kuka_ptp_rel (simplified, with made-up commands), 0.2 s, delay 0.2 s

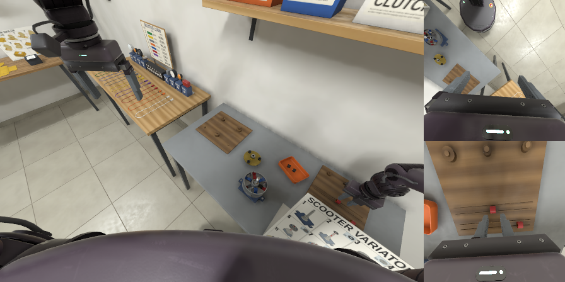R joints 82 81 -125 72 -48 11 -52, 342 -607 66, 0 -1 -100, -67 -74 1, 26. L joints -18 146 35 99 -83 52 129, 450 279 530, 0 0 -100, 0 100 0, 110. Torso joints 904. Base. Camera 130 2 757, 61 3 -79, 6 -100 0

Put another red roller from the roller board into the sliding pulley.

R: PTP_REL {A1 -2.30, A2 -1.69, A3 -0.19, A4 -1.65, A5 2.32, A6 0.95, A7 1.08}
L: PTP_REL {A1 0.15, A2 -0.11, A3 0.01, A4 0.17, A5 -0.05, A6 -0.03, A7 0.04}
